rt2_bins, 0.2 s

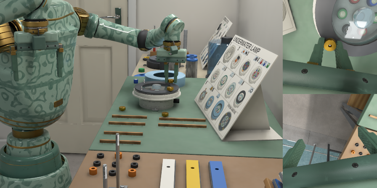R 358 -371 1037, -1 0 -100, 67 75 -1, 110. L 544 213 908, 0 0 -100, -98 -21 0, 23. Base. Camera 1089 -1315 1319, -39 88 -28, 91 40 0

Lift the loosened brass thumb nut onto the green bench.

0 128 128 128 128 128 128 0 128 128 128 128 128 153 228 128 128 128
